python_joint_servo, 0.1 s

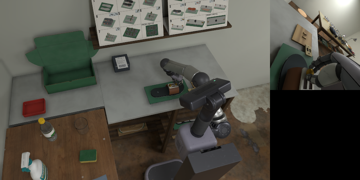R joints 137 -12 15 74 -24 -93 147, 492 -93 93, 0 0 -100, -53 -85 0, 11, tips 12 28 104, 21 52 105, 5 52 105, -8 36 46. Torso joints 726. Base. Camera -339 448 1274, 57 -17 -80, -26 -97 2
arm.servo_j([2.398, -0.205, 0.261, 1.288, -0.418, -1.617, 2.564])
arm.gripper.move(0.011)
arm.move_thumb(0.012, 0.028, 0.104)
arm.move_index(0.021, 0.052, 0.105)
arm.move_middle(0.005, 0.052, 0.105)
arm.move_ring(-0.008, 0.036, 0.046)
torso.move(0.726)
base.move(0.000, 0.000, 0.000)

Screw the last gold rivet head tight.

arm.servo_j([2.401, -0.205, 0.263, 1.291, -0.422, -1.614, 2.558])
arm.gripper.move(0.010)
arm.move_thumb(0.012, 0.027, 0.104)
arm.move_index(0.021, 0.053, 0.105)
arm.move_middle(0.005, 0.053, 0.105)
arm.move_ring(-0.008, 0.036, 0.047)
